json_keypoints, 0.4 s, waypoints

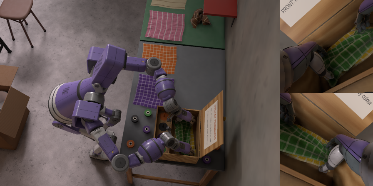R 640 -235 807, -1 0 -100, 100 0 -1, 74, tips 15 2 124, 21 91 125, 4 91 125, -12 92 122. L 635 -54 811, -1 -1 -100, -100 0 1, 74, tips 15 -2 125, 21 -91 125, 4 -91 125, -13 -92 122. Base. Camera 481 -859 2583, -7 49 -87, 99 14 -1
{"right": {"points": [640.8, -235.7, 927.2, 592.8, -235.5, 807.6, 686.8, -235.4, 806.8], "thumb": [15.3, 2.5, 124.2], "index": [21.3, 91.5, 124.9], "middle": [3.9, 91.4, 125.4], "ring": [-12.4, 91.6, 121.9]}, "left": {"points": [637.0, -53.3, 930.6, 588.2, -54.2, 811.3, 682.4, -54.3, 810.0], "thumb": [14.8, -2.2, 124.7], "index": [21.0, -91.2, 125.4], "middle": [4.4, -91.4, 125.1], "ring": [-12.9, -91.7, 121.7]}, "base": [0.0, 0.0, 0.000]}

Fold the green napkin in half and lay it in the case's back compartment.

{"right": {"points": [647.0, -235.9, 925.8, 598.0, -235.6, 806.5, 692.7, -235.6, 805.2], "index": [21.0, 92.2, 124.5], "middle": [4.0, 93.2, 125.6], "ring": [-12.3, 91.8, 121.8]}, "left": {"points": [642.3, -53.7, 927.2, 593.5, -54.5, 807.9, 687.7, -54.6, 806.5], "thumb": [15.2, -1.9, 124.5], "index": [20.9, -90.9, 125.4], "middle": [4.4, -91.6, 125.1], "ring": [-12.9, -91.9, 121.7]}, "base": [0.0, 0.2, 0.000]}
